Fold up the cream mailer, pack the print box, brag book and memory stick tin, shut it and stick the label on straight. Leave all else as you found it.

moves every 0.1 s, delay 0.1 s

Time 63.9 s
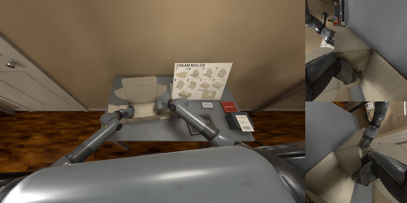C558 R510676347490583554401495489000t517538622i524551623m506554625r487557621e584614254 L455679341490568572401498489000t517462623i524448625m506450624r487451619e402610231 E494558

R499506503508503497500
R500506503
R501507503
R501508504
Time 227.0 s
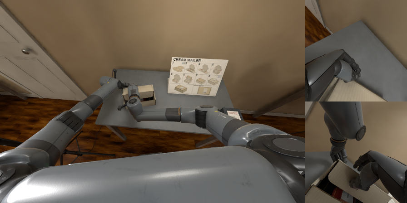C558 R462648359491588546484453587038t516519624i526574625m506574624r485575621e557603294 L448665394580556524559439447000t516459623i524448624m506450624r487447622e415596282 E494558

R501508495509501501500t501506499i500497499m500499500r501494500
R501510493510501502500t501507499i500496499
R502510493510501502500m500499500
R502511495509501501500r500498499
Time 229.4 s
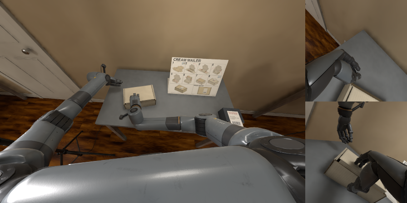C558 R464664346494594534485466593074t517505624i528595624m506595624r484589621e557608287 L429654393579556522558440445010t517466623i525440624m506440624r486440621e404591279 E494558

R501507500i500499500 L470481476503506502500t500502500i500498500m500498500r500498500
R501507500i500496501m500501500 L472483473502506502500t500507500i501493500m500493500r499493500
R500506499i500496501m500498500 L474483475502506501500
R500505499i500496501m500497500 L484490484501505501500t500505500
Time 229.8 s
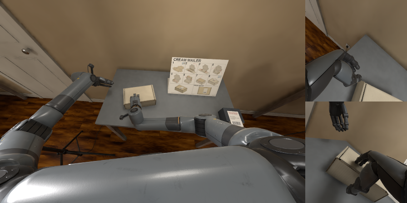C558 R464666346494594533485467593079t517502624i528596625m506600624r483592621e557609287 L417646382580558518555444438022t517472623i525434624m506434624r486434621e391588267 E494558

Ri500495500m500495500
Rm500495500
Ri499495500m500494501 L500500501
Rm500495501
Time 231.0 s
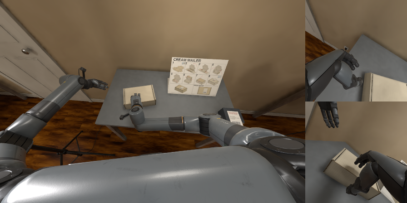C558 R468657343494594532484467593073t517502624i528591625m506591625r483592621e563608287 L413643370578563506543453423037t516480623i526427625m506426624r485426621e384585258 E494558

R520488497t500501500i500500499m500500499r500497500 L499496482511530509500t500505500i500496500m500496500r500496500
R522489498t500505500i500498500m500498500 L500496482512532510500
R522489497t500501500i500498500m500498500 L500496481513532511500t500504500i500496500m500496500r500496500
R521489496t500503500m500499500r500497500e521494498 L500496480513532510500
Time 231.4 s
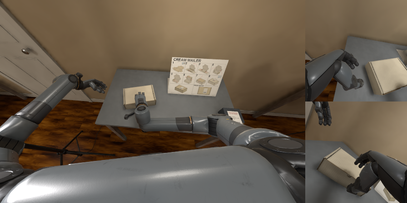C558 R477652341494594532485467593066t517506624i527589625m506589625r484590621e573606285 L412641360565574485508473404046t516484623i526422625m506422625r485422621e382583255 E494558

R521488496t500507500i500495500m500498500r500496500e521493499 L500496480512532510500t500504500i500496500m500496500r500496500
R521488497t500500499i500499500m500499500e521493497 L500496481512532511500
R522489497t500504500i500497500m500498500r500496500e520493496 L501496480512533511500t500504500i500496500m500496500r500496500
R522489496t500499500m500498500r500498500e520492495 L501496479512533510500
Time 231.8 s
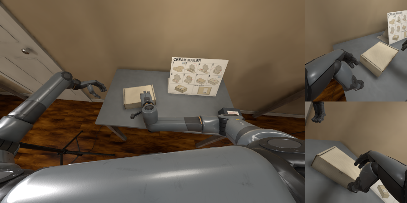C558 R486646340494594532485467593060t517509623i527586625m506587625r484586621e582603284 L411640351542587474464489407054t516488623i527418625m506418625r484418621e381581254 E494558

R516492497t500502500m500499500r500498500 L501496484510525508500
R507496499t500507500i500496500m500498500 L500498492505512504500
R501499500t500501500i500499500m500499500
Rt500498500m500498500
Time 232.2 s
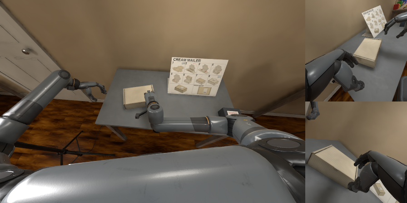C558 R490644339494594532484467593053t517514624i527582625m506585625r484584621e586601283 L411639347529592474445494417057t516490623i527417625m506416625r484416621e380580253 E494558

Rm500498500
Ri500501500 B500500502
B499500509
B499500519
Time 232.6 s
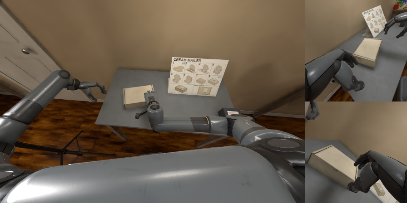C558 R490644339494594532485467593057t517510623i527583625m506584625r484584621e586601283 L411640347529592473445493417057t516490623i527417625m506416625r484416621e380580253 E494558

L499500499 B498500531
L498500499 B498500540
L498500499 B497500548
R499500499 B497500555
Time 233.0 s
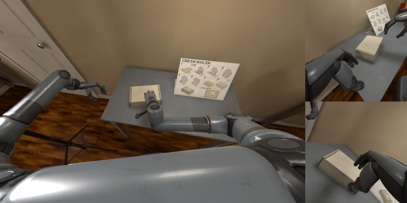C558 R490644339494594532485467593057t517510623i527583625m506584625r484584621e586601283 L411640347529592473445493417057t516490623i527417625m506416625r484416621e380580253 E494558

B496500562
L500499499 B496500569
L499500499 B496500574
R499499499 B496500577
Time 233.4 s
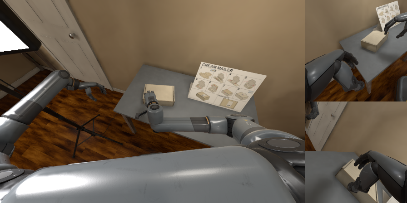C558 R490644339494594532485467593057t517510623i527583625m506584625r484584621e586602283 L410639347529592473445493417057t516490623i527417625m506416625r484416621e380580253 E494558

B495500580
B495500581
L500499499 B495500580
B495500579
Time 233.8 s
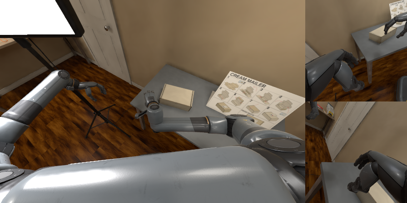C558 R490644339494594532485467593057t517510623i527583625m506584625r484584621e586602283 L410640347529592473445494417057t516490623i527417625m506416625r484416621e380580253 E494558

R500500500 B495500577
B496500574
B496500568
L501500500 B496500561
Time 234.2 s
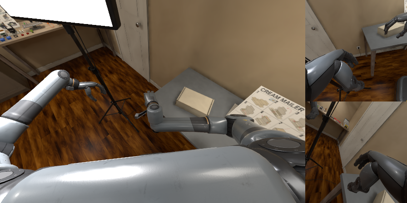C558 R490644339494594532485467593057t517510623i527583625m506584625r484584621e586602283 L410640347529592474445494417057t516490623i527417625m506416625r484416621e380580253 E494558

R501500500 B496500555
B497500547
B498500538
R501500501 L501500501 B498500528
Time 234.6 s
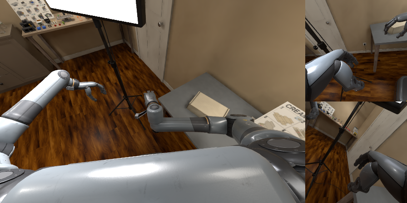C558 R490644339494594532485467593057t517510623i527583625m506584625r484584621e586602283 L411640347529592474445494417057t516490623i527417625m506416625r484416621e380580253 E494558

R502500501 B499500519
L502500501 B500500508
R502500500 L502499501 B496500498
B488500489
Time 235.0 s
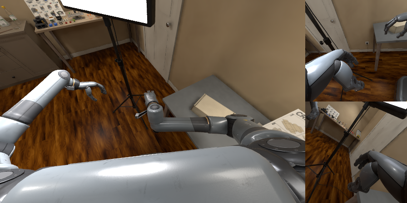C558 R490644339494594532484467593057t517510623i527583625m506584625r484584621e586601282 L411640347529592473445494417057t516490623i527417625m506416625r484416621e380580253 E494558

B477500479
B467501470
L502497496 B457501461
R502498497501501500500 B450502455
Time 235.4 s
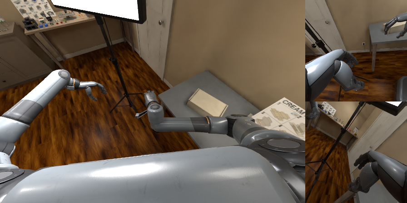C559 R491644339494595532485467593057t517510623i527583625m506584625r484584621e586601282 L411640347529592473445493417057t516490623i527417625m506416625r484416621e380580253 E494558

L501499499 B443503450
B438503445
L500500499 B434503444
L500499498 B433504443
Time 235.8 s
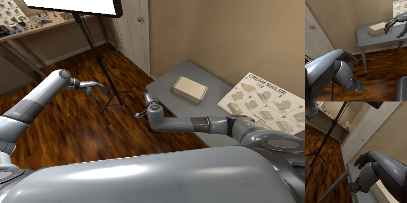C558 R491644339494594533485467593057t517510623i527583625m506584625r484584621e586602282 L411640347529592473445493417057t516490623i527417625m506416625r484416621e380580253 E494558

B433504441
B436504444
B439503449
B445503454
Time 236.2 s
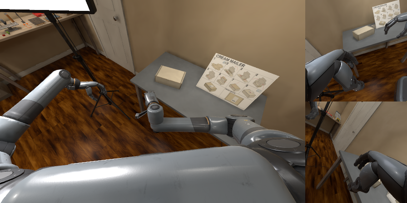C558 R490644339494594533485467593057t517510623i527583625m506584625r484584621e585602283 L411639348529592474445493417057t516490623i527417625m506416625r484416621e379580254 E494558

B451502459
B460502465
L499501501 B469501474
R499501502 B480501483
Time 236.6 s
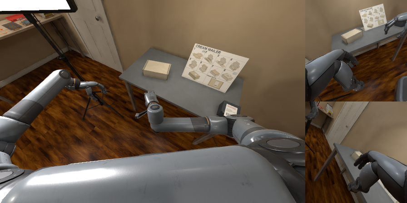C558 R491644340494594533485466593057t517510623i527583625m506584625r484584621e586602284 L411639348529592474445494417057t516490623i527417625m506416625r484416621e380580254 E494558

R498502503 L498502502 B490501493
hold
hold
hold
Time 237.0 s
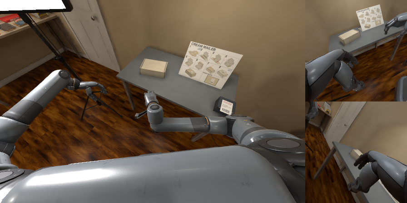C558 R491644339494594533485467593057t517510623i527583625m506584625r484584621e586602282 L411640347529592474445494417057t516490623i527417625m506416625r484416621e380580253 E494558

R501499499500499500500
hold
hold
hold
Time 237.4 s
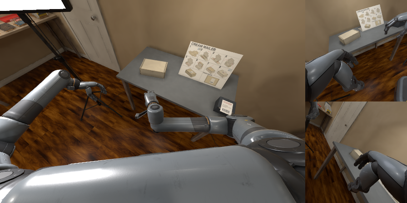C558 R490644339494594533484467593057t517510623i527583625m506584625r484584621e586602283 L411639347529592474445494417057t516490623i527417625m506416625r484416621e380580253 E494558

hold
hold
R519501496502503500500t500501500i500499500m500499500r500499500 B500500500
R538502493503505499500t500502500i500498500m500498500r500498500
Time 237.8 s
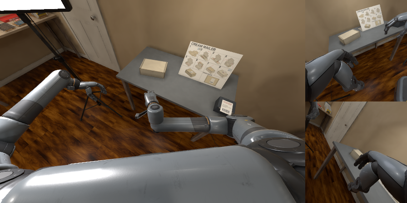C558 R494644338495594534486466593057t517510623i527583625m506584625r484584621e589601281 L411640347529592473445494417057t516490623i527417625m506416625r484416621e380580253 E494558

R546503491504506499500t500505500m500499500e532488480
R549503491504507499500t500502500i500498500m500498500r500498500e532485480
R553504491504508499500t500503500r500498500e533482477
R556504491505509499500t500506500i500496500m500497500r500496500e533478475
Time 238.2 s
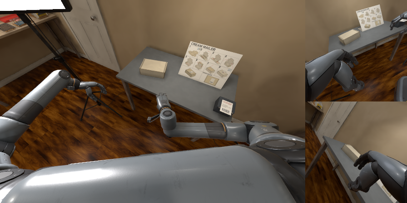C558 R515645335500592539495461592051t517513623i527581625m506582625r484581621e603595272 L411639347529592473445494417057t516490623i527417625m506416625r484416621e380580253 E494558

R558504490505509499500t500499500i500499500m500499500e531475475
R559505489505509499500t500504500i500497500m500498500r500497500e528472476
R558505490505509499500t500501500i500498500m500498500e524471478
R559504490505509499500m500499500r500497500e521470480
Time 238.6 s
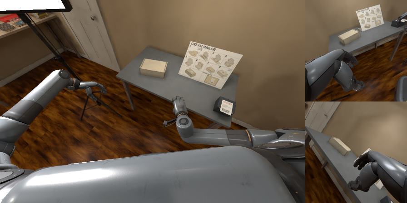C558 R541648331506589546507454588045t517517624i526578625m506579625r485578621e615583261 L411640347529592474445494417057t516490623i527417625m506416625r484416621e380580253 E494558

R559504490505509498500t500506499i500496499m500497499e519469482
R558504490505509498500t500503500i500496500m500495500r500497500e515470484
R558504490505509499500i500498500m500499500e512471486
R559505490505509499500m500499500r500497500e509474489
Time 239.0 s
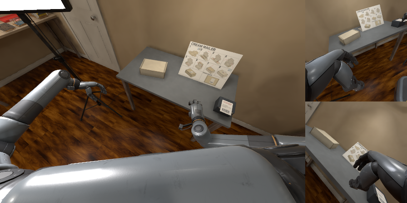C558 R567649327514585551518447583038t517520623i526574625m506576625r485575621e623569254 L411640347529592473445494417057t516490623i527417625m506416625r484416621e380580253 E494558

R559504490505509498500e507476491
R559504491505509498500t500504500i500498500m500498500e505479492
R559504491505509499500t500501500e504480494
R558504490505509499500t500501500i500499500m500499500
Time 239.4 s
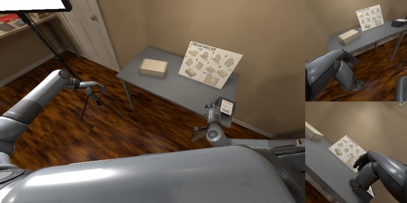C558 R593651323523580555527441576035t517522623i526573625m506575624r485573621e625559251 L411639347529592474445494417057t516490623i527417625m506416625r484416621e380580253 E494558

R555504490505508499500t500506499i500496500m500498500
R549503492505508499500t499500500i500500501m500499500
R546503493504507499500t500505500i500497500m500498500
R541503493503506498500t500497500i500501500m500498500
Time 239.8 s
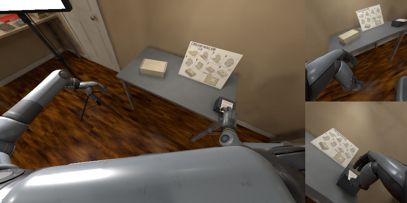C558 R616652319530576558535435568032t517524623i526572625m506573624r485572621e626555249 L411639347529592474445494417057t516490623i527417625m506416625r484416621e380580253 E494558

R525501496502504499500t500498500
R508500498i500501500
hold
hold
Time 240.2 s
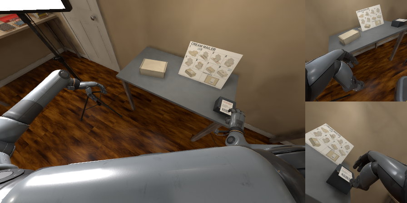C558 R622652318532575558537434565033t517522623i526572625m506572624r485572621e626554248 L411639347529592473445494417057t516490623i527417625m506416625r484416621e380580253 E494558

hold
hold
hold
R499500499 L500499499
hold
